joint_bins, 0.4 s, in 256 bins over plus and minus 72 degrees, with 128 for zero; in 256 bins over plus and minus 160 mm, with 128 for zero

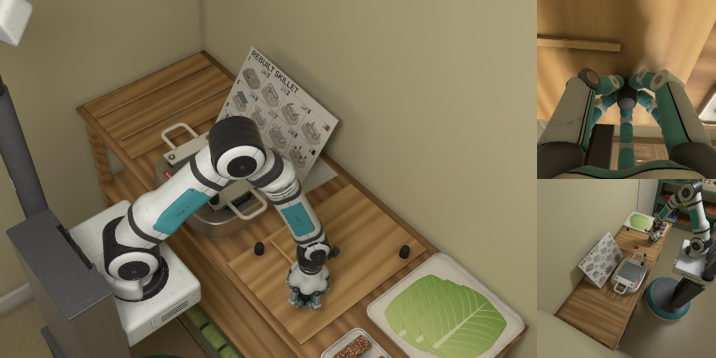R joints 27 35 123 0 22 113, 437 -191 37, 1 0 -100, -77 -64 0, 24, tips 0 -19 146, 18 -6 146, 12 16 146, -12 16 146, -19 -6 146. Torso joints 774. Base. Camera -269 -794 1556, 44 49 -75, 77 -64 4

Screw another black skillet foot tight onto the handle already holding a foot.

122 117 132 128 136 96 15 128 128 128 128 128 128 128 128 128 128 128 128 128 128 128 128 128 128 128
